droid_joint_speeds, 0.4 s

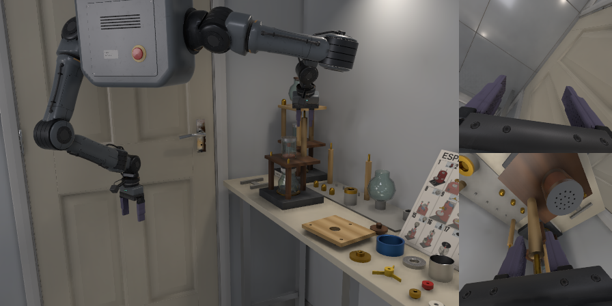R joints 34 76 -37 113 -71 -17 101, 470 -403 1099, 36 10 -93, -26 97 0, 34. L joints -33 3 -8 100 5 -67 -17, 200 215 746, 0 0 -100, 34 94 0, 94. Torso joints 583. Base. Camera -1134 -755 1357, 90 37 -22, 38 -93 -2

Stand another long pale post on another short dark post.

[0.02, 0.07, 0.04, 0.08, -0.05, 0.06, 0.07, 0.64, 0.00, 0.00, 0.00, 0.00, 0.00, 0.00, 0.00, 0.00, 0.000, 0.000, 0.000, 0.000]
